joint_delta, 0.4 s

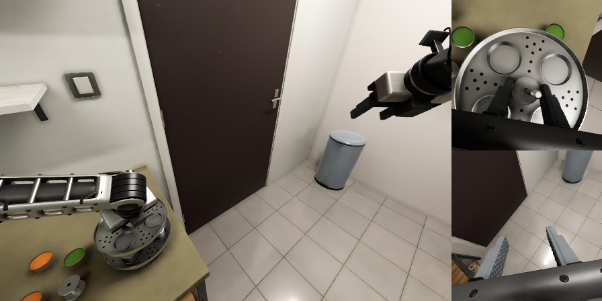R joints 73 78 -40 114 68 -91 -138, 469 -416 406, 69 -18 -71, -26 -97 0, 57. L joints 90 40 -110 111 55 -86 -60, 471 213 122, 38 33 -86, 66 -75 0, 39. Torso joints 468. Base. Camera 129 -12 544, 84 -12 -53, -14 -99 0

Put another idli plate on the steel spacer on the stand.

L475493489486475517510461 B500500500
